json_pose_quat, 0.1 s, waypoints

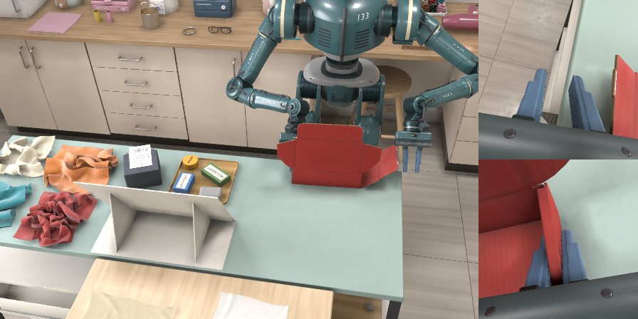R 503 -128 31, 66 2 -75, 3 -100 0, 9. L 495 254 67, 67 2 -74, 2 -100 0, 26. Base. Camera 1845 23 1273, -73 -19 -66, -19 98 -6
{"right": {"position": [0.503, -0.128, 0.031], "rotation": [0.003, -0.935, -0.014, -0.354], "gripper": 0.009}, "left": {"position": [0.495, 0.254, 0.067], "rotation": [0.004, -0.934, -0.010, -0.358], "gripper": 0.026}, "base": [0.000, 0.000, 0.000]}

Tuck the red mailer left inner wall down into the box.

{"right": {"position": [0.503, -0.127, 0.026], "rotation": [0.002, -0.934, -0.010, -0.358], "gripper": 0.008}, "left": {"position": [0.495, 0.245, 0.068], "rotation": [0.004, -0.934, -0.010, -0.357]}}
